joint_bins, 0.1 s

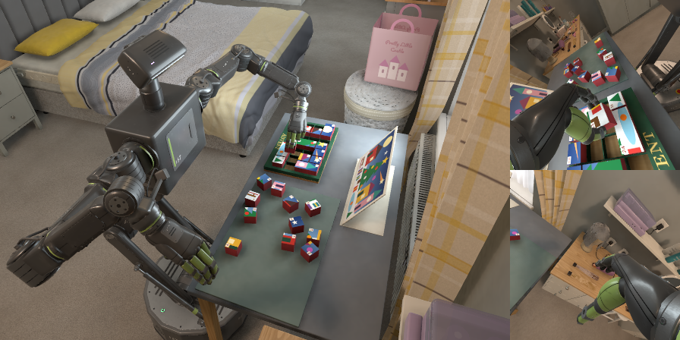R joints 99 94 -59 120 -87 91 -154, 351 -409 1177, 0 -1 -100, 100 0 0, 96, tips 15 -12 123, 21 106 124, 4 106 125, -13 107 122, -28 104 102. L joints 63 88 -86 88 134 -70 -95, 331 433 878, -7 -8 -99, -17 98 -6, 41, tips 15 -18 124, 24 -73 125, 6 -73 125, -10 -43 56, -22 -42 51. Torso joints 434. Base. Camera 692 -801 1909, -29 67 -68, 93 36 -4

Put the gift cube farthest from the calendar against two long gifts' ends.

128 128 128 128 128 128 128 255 128 128 128 128 128 128 128 128 128 128 128 128 128 128 128 126 124 129 108 129 111 110 68 128 128 128 128 128 128 128 128 128 128 128 128 128 128 128 128 128 128 128
